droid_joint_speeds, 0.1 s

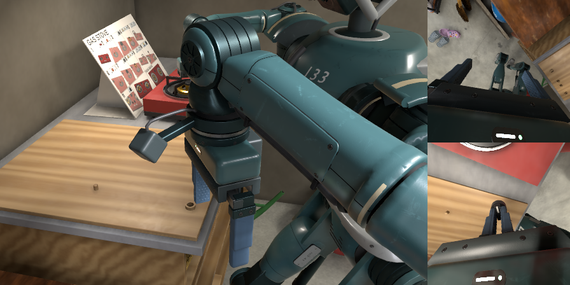R joints 87 109 -84 127 -87 91 100, 257 -454 131, 0 0 -100, -99 -14 0, 11. L joints 120 70 -90 127 -64 106 -107, 315 272 269, 0 0 -100, 22 -98 0, 110. Torso joints 349. Base. Camera 378 643 586, -13 -87 -48, -99 15 0

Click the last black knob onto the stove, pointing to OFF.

[0.02, 0.48, 0.23, -0.44, 0.18, 0.22, -1.65, 1.00, 0.00, 0.00, 0.00, 0.00, 0.00, 0.00, 0.00, 0.00, 0.000, 0.000, 0.000, 0.00]
